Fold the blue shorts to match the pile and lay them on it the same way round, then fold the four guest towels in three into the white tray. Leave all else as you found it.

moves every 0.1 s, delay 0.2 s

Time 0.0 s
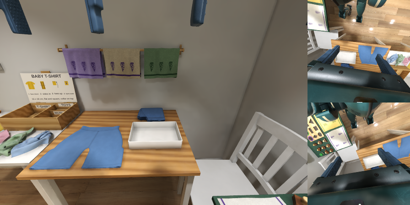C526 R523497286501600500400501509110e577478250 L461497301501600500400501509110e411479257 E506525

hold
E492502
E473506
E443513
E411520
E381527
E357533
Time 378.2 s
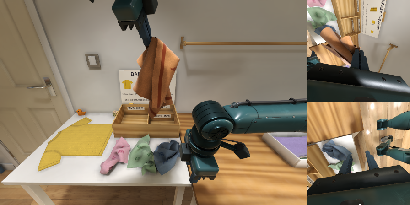C528 R524591305500599514500514401041e599536294 L492504348523575562526433570002e417497287 E500528

B500458500
B500458499
B500458499
B500459500
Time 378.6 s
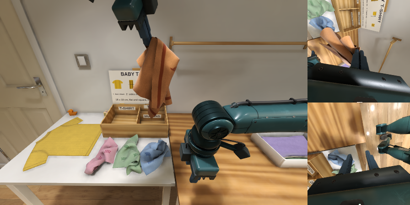C528 R524591305500599514500514401041e599536294 L492504348523575562526433570002e417497287 E500528

B500458500
B500458500
B500458499
B500458500
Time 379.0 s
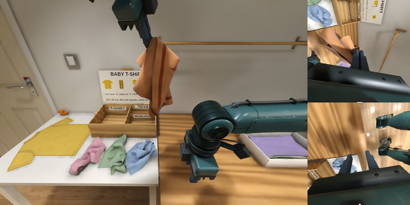C528 R524591305500599514500514401041e599536294 L492504348523575562526433570002e417497287 E500528

B500458500
B500459500
B500460499
B500461499
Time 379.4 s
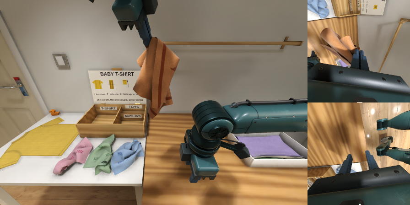C528 R524591305500599514500514401041e599536294 L492504348523575562526433570002e417497287 E500528

B500461500
B500462500
B500464500
B500465499
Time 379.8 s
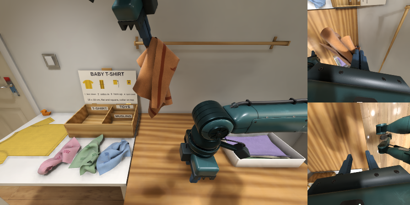C528 R524591305500599514500514401041e599536294 L492504348523575562526433570002e417497287 E500528

B500466500
B500467500
B500469500
B500471499
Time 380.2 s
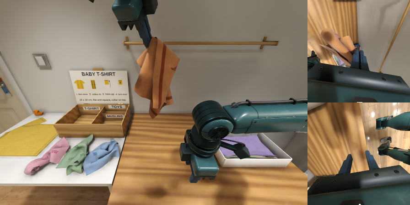C528 R524591305500599514500514401041e599536294 L492504348523575562526433570002e417497287 E500528

B500472499
B500474500
B500475500
B500478500
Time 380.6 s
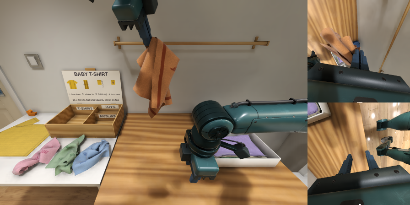C528 R524591305500599514500514401041e599536294 L492504348523575562526433570002e417497287 E500528

B500480500
B500482500
B500483500
B500486500
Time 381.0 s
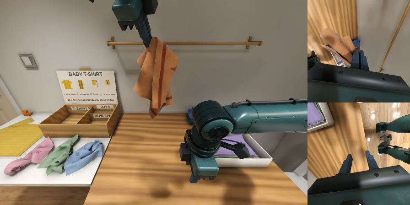C528 R524591305500599514500514401041e599536294 L492504348523575562526433570002e417497287 E500528

B500488500
B500490500
B500492500
B500495500
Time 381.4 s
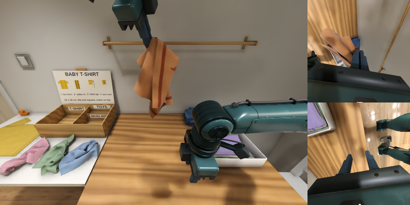C528 R524591305500599514500514401041e599536294 L492504348523575562526433570002e417497287 E500528

hold
B500498500
B502495499
B506489499
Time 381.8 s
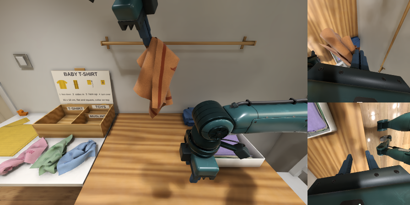C528 R524591305500599514500514401041e599536294 L492504348523575562526433570002e417497287 E500528

B510483499
B514477499
B516472498
B518469498
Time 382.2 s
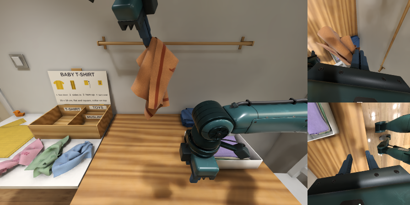C528 R524591305500599514500514401041e599536294 L492504348523574562526433570002e417497288 E500528

B520465498
B521463498
B521463498
B521465498
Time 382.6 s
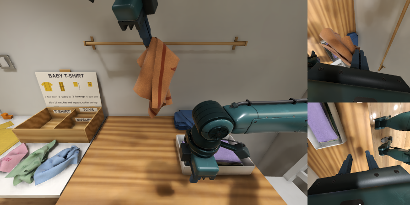C528 R524591305500599514500514401041e599536294 L492504348523575562526433570002e417497287 E500528

B520467499
B518469499
B516472498
B513477498
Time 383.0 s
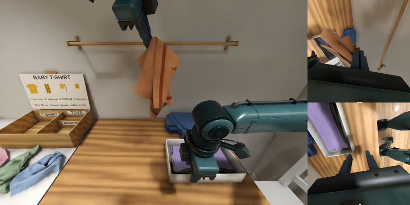C528 R524591305500599514500514401041e599536294 L492504348523575562526433570002e417497287 E500528

B510484499
B506490500
hold
hold
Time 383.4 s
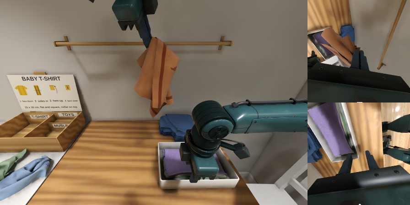C528 R524591305500599514500514401041e599536294 L492504348523575562526433570002e417497287 E500528

hold
hold
hold
hold
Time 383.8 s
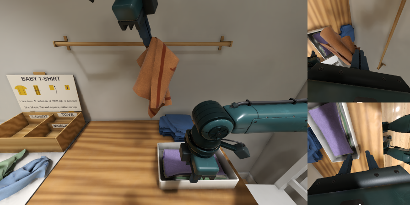C528 R524591305500599514500514401041e599536294 L492504348523575562526433570002e417497287 E500528

hold
hold
hold
hold
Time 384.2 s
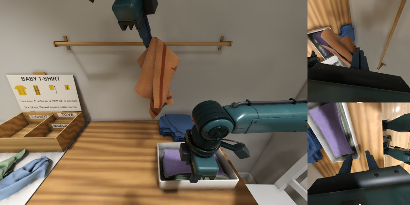C528 R524591305500599514500514401041e599536294 L492504348523575562526433570002e417497287 E500528

hold
hold
hold
hold
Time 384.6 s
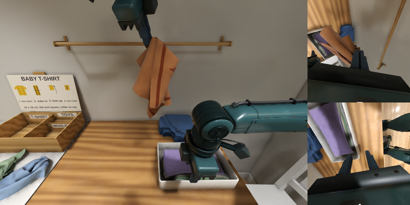C528 R524591305500599514500514401041e599536294 L492504348523575562526433570002e417497287 E500528

hold
hold
hold
hold
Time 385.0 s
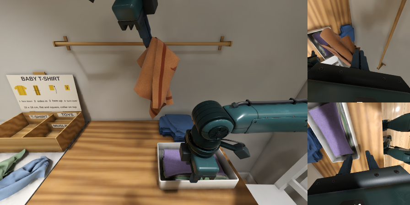C528 R524591305500599514500514401041e599536294 L492504348523575562526433570002e417497287 E500528

hold
hold
hold
hold
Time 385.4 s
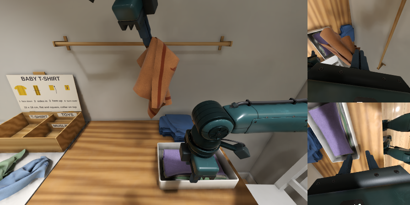C528 R524591305500599514500514401041e599536294 L492504348523575562526433570002e417497287 E500528

hold
hold
hold
hold
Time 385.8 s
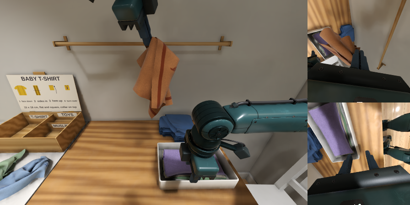C528 R524591305500599514500514401041e599536294 L492504348523575562526433570002e417497287 E500528

hold
hold
hold
hold
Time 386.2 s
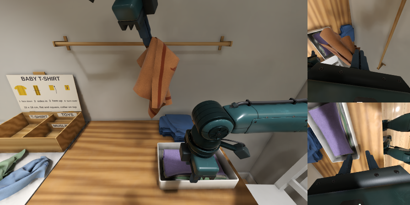C528 R524591305500599514500514401041e599536294 L492504348523575562526433570002e417497287 E500528

hold
hold
hold
hold
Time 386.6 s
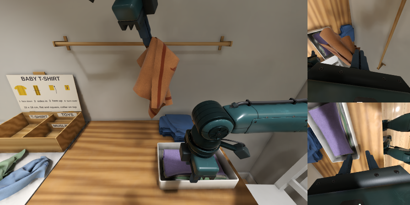C528 R524591305500599514500514401041e599536294 L492504348523575562526433570002e417497287 E500528

hold
hold
R493497505505504502500 L495502502500495500500
R487493509510509504500 L489504503500490500500
R484491512512511506500 L486505504500487500500
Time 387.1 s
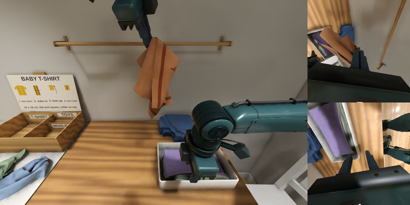C528 R523591306499599516497516401041e599535294 L492504348522575563524433571002e417497287 E500528

R484491512513510506497 L487506504500487500500
R484491513513510506500 L488506504500487500500
R484490512513511505500 L488506504500488500500
R484490512512511505500 L488505504500488500500
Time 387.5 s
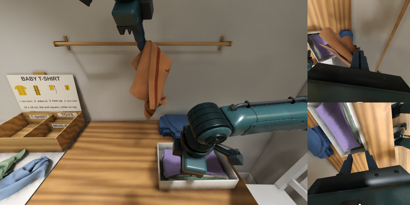C528 R517587311495594534481532407038e594533297 L486507350510575566511433574002e417496287 E500528

R484491513512510505500 L488506504500487500500
R485491513512510506500 L488506505500487500500
R485490513513510506500 L488506505500488500500
R485490513513510505500 L488506504501488500500e503496497
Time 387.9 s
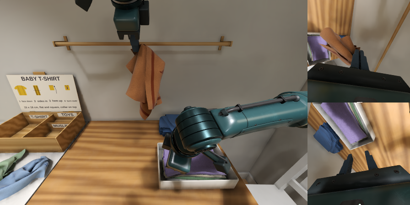C528 R510583316495586551464546418038e587531301 L481509352498575566497433575002e418496286 E500528

R485490513512511505500 L488506504500487500500
R485490513512511506500 L489506504500487500500
R485490513512510506497 L490506504500488500500
R485490513513509508497 L489506504500488500500
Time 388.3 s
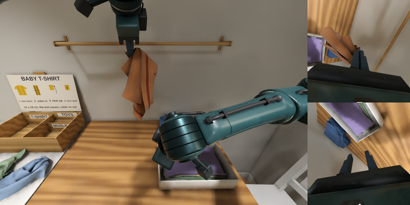C528 R504579322497575566449555434038e577529304 L476511354486574565484433573002e420494286 E500528

R484490513513508510500e484498505 L489506504500487500500
R484490513512507512500e485498503 L490507504500487500500
R484489514512507512500e485502504 L491507504500488500500
R484489513512506512500e486505504 L490506504500488500500
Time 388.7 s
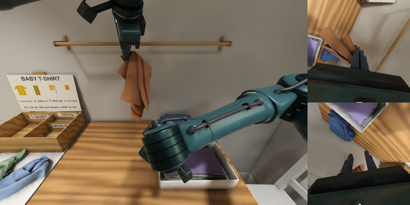C528 R497575327496562578434557452035e570529306 L472514355474574562471433568002e422494287 E500528

R484489513513506512500e485504504 L490506504500488500500
R484489514513507512500e481502503 L490507504500487500500
R485490514512507512500 L490507504500487500500
R485489514513507512500 L490507504500487500500
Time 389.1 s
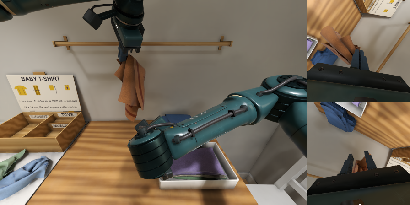C528 R490570333495546588420551469035e563530308 L468517357464575556459433562002e425495288 E500528

R485489513513507512497 L491507504500488501500
R484489513512507512500 L492507504500488501500e511498501
R485489514512507512500 L492507504500488500500e512495498
R485489514513507512500 L492506504501488500500e512498500
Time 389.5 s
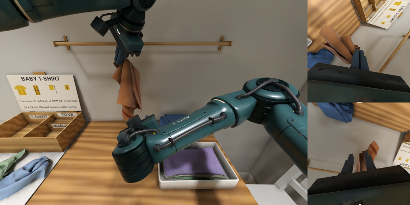C528 R484566339498529596410540486032e554533309 L464520359454574548449433554002e429496290 E500528

R486490513512506511500 L492506504501488500500e510503503
R491493508508504507500 L495505503500492500500e507503503
hold
hold
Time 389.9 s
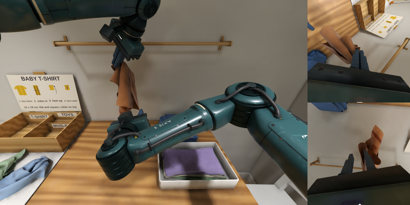C528 R479562344504514599404528499032e546535309 L461522360447574541441433545002e433496290 E500528

hold
hold
hold
R500500500
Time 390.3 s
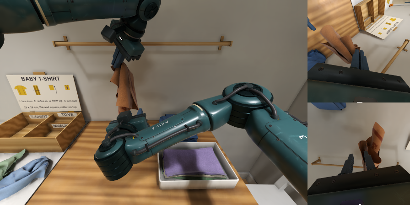C528 R479561344504514599404527500032e546535309 L461523360447574541441433545002e433496290 E500528

hold
hold
hold
hold
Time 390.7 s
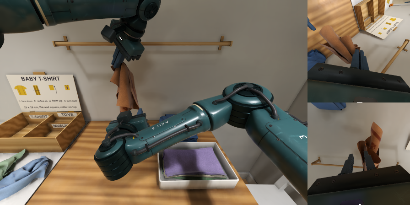C528 R478561344503514599404527500032e546535309 L461522360447574541441433545002e433496290 E500528

hold
hold
hold
hold
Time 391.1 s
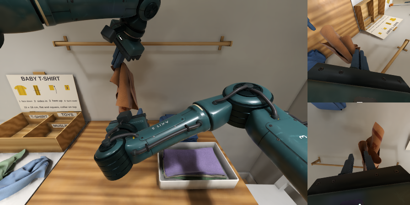C528 R479561344503514599404527500032e546535309 L461522360447574541441433545002e433496290 E500528

hold
hold
hold
hold
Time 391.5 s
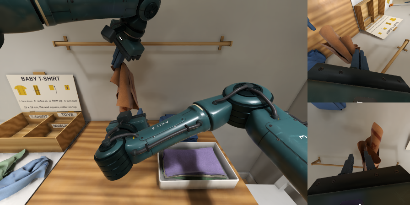C528 R479561344503514599404527500032e546535309 L461522360447574541441433545002e433496290 E500528

hold
hold
hold
hold
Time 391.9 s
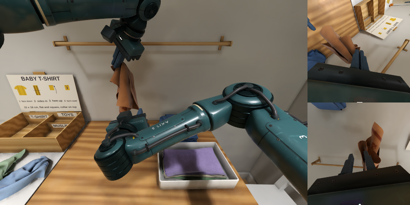C528 R479561344503514599404527500032e546535309 L461522360447574541441433545002e433496290 E500528

hold
hold
R500504512
R499507524500500500497
R500507528
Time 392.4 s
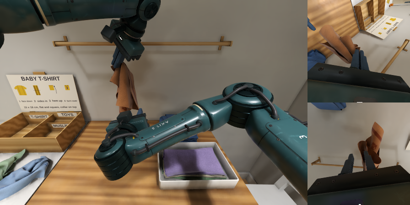C528 R478562344503514599404527499032e547535309 L461522360447574541441433545002e433496290 E500528

R500506524
R500504522e502499500
R500503520
R500502516
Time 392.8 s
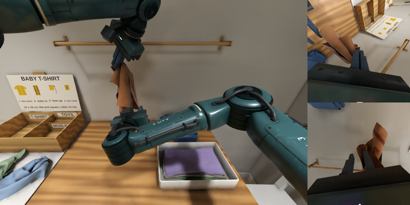C528 R478564355504514599404527500029e548537309 L461522360447574541441433545002e433496290 E500528

R501502512500500500497
hold
R500500502
hold
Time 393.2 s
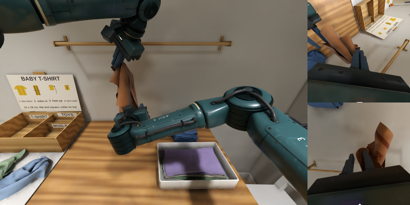C528 R478565361504514599404527500026e548537309 L461523360447574541441433545002e433496290 E500528

R500500500500500500488
hold
hold
hold
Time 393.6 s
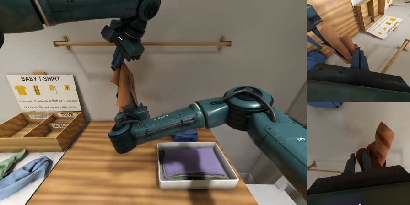C528 R478565361504514599404527500014e548537309 L461523360447574541441433545002e433496290 E500528

R500500500500500500487
hold
hold
hold
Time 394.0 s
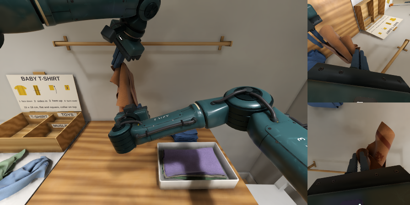C528 R478565361504514599404527500002e548537309 L461523360447574541441433545002e433496290 E500528

hold
hold
hold
hold
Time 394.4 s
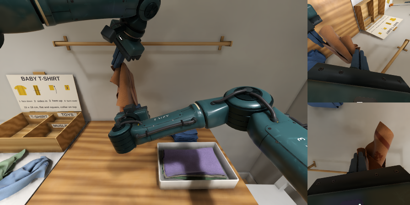C528 R478565361504514599404527500002e548537309 L461523360447574541441433545002e433496290 E500528

hold
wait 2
R500495499497498495500 L491500499500505500500
R501490498495496490500 L483500498500511500500
R501485497494495488500 L479499496500514499500
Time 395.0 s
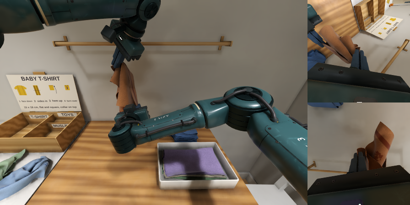C528 R478565361504514599404528500002e549536309 L461523360447574541441433545002e431495290 E500528

R501486496494495488500 L481500496500513499500
R501485497494496488500 L482500497500513500500
R501484497495496488500e504479495 L483500497499513500500
R500482497495495488500 L483500496499513500500
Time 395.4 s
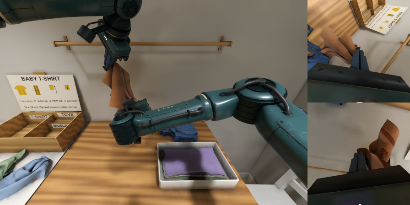C528 R479559360500522598411544490002e552529308 L452523359456574551451433555002e416496286 E500528

R500482496494495487500 L483500495500513500500
R500482496494496487500 L484500496500513500500
R500481497494496488500 L485500496500513500500
R500480497494496488500 L486500496500514500500e474507486
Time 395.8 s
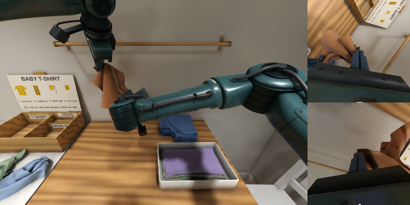C528 R479552358498530595421558480002e554521306 L445523357466574558463433564002e403498281 E500528

R501479496494495488500 L488500495500513500500
R500478495493493487500 L488499495500511500500
R500478496492492486500 L488499495500509500500
R499478496492491486500 L488499495500507500500
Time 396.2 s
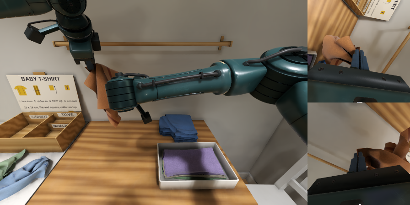C528 R479544357498538592434569470002e555514303 L440523355478574563475433570002e393502276 E500528

R499476495492491486500e501482490 L488499495500507500500
R499475494491491486500e499482489 L489498494500507500500
R498473494491490486500e497483490 L489497494500507500500
R498472494491490486500 L490496494500507500500
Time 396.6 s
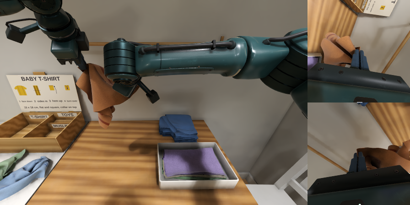C528 R479534355495549587454576454002e556507299 L434522353485574565484433572002e386505271 E500528

R498471494491490485500 L491496495500507500500
R498471493492490485500 L491497494500507500500
R498470493492491486500 L491496494500507500500
R498468493492491486500 L492495494499507500500
